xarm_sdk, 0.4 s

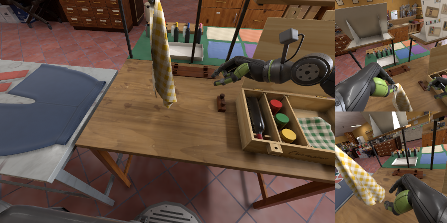R 510 -94 233, -12 79 -60, 99 15 0, 13, tips 15 27 125, 15 66 125, 7 43 74, -10 40 66, -22 39 59. L 538 115 441, 0 -48 -88, -100 0 0, 0, tips 14 -39 125, 17 -52 126, 6 -45 63, -10 -43 56, -22 -42 51. Base. Head 8 50. Camera 99 10 533, 63 9 -77, 14 -99 0
right.set_servo_cartesian([509.6, -94.3, 232.9, -179.7, -53.4, 98.2])
right.set_gripper_position(112)
right.move_thumb(15.1, 27.1, 124.6)
right.move_index(14.9, 66.3, 125.2)
right.move_middle(6.6, 43.2, 74.2)
right.move_ring(-10.0, 39.9, 65.9)
right.move_little(-21.6, 38.7, 59.2)
left.set_servo_cartesian([537.8, 114.8, 440.6, -179.9, -28.5, -90.3])
left.set_gripper_position(0)
left.move_thumb(13.8, -39.4, 125.4)
left.move_index(16.5, -51.6, 125.7)
left.move_middle(6.5, -45.0, 62.5)
left.move_ring(-10.4, -42.6, 56.0)
left.move_little(-21.8, -41.9, 51.0)
base.move(0.0, 0.0, 0.0)
head.move(8.1, 50.0)

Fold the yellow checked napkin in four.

right.set_servo_cartesian([510.0, -96.8, 224.2, -179.3, -54.7, 97.0])
right.set_gripper_position(109)
right.move_thumb(15.1, 27.2, 124.6)
right.move_index(14.8, 65.8, 125.1)
right.move_middle(6.5, 43.1, 74.0)
right.move_ring(-10.0, 39.8, 65.9)
right.move_little(-21.1, 39.1, 59.0)
left.set_servo_cartesian([537.4, 114.6, 443.3, -179.8, -27.6, -90.3])
left.move_thumb(16.7, -59.3, 117.9)
left.move_index(20.4, -33.3, 117.9)
left.move_middle(6.5, -44.7, 63.1)
left.move_ring(-10.6, -42.6, 55.9)
left.move_little(-21.2, -41.0, 51.6)
